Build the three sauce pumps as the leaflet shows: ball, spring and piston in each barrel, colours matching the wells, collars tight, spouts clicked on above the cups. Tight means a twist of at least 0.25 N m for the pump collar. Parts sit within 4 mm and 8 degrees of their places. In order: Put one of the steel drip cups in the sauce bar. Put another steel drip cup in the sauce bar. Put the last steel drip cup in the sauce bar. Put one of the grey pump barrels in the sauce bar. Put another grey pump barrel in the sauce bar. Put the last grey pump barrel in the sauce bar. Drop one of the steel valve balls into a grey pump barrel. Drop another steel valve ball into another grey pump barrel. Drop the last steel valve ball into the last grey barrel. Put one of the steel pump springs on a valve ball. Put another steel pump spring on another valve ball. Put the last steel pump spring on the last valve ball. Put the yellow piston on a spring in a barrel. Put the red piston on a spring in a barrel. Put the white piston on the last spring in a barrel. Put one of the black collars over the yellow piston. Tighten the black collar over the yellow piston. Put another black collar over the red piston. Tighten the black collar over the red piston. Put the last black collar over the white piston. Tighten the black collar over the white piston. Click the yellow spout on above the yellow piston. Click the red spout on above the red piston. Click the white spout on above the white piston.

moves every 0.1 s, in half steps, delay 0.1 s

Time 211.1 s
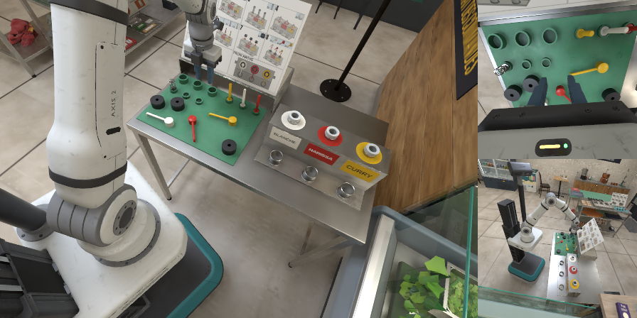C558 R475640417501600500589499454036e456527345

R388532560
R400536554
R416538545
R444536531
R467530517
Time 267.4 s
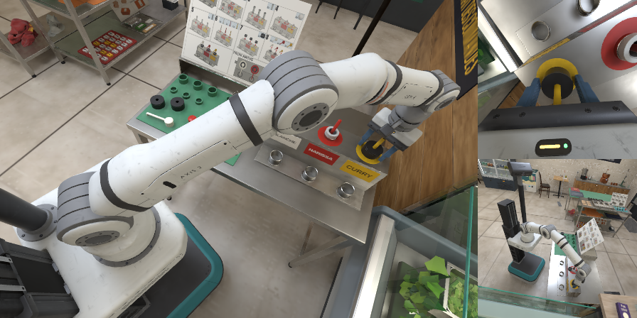C558 R612636347500600500426500567061e526558315

R500500500499384502500
R500498500500382500500
R500498500500380500500
R500500500500380500500
R500500500499380502500
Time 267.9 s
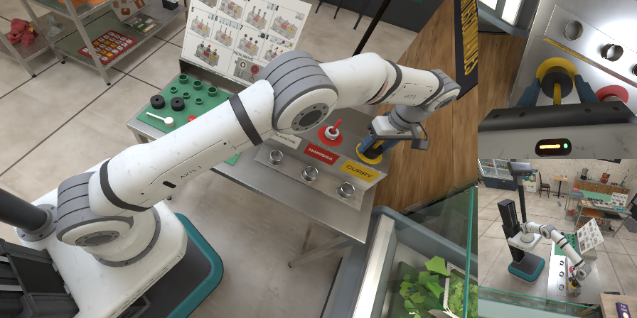C558 R612636347500600500404500473061e526558315

R498500499499382502500
R500500500499382502500
R500498500500380500500
R500500500500380500500
R500500500500380500500
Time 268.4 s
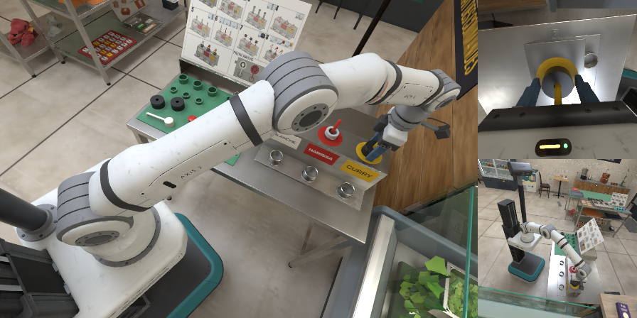C558 R612637347500600500474500403061e526558315

R498500499499382502500
R498500499499382502500
R500498500499382502500
R500498500500380500500
R500500500500380500500
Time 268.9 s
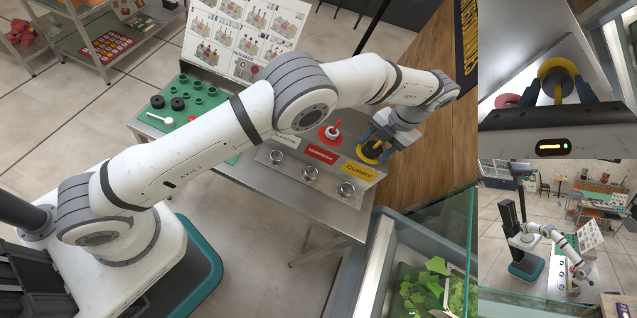C558 R612636347500600500569500428061e526558315

R500500500500380500500
R501500498500382500500
R500500500500386500500
R498498499500406500500
R500498500500432500460
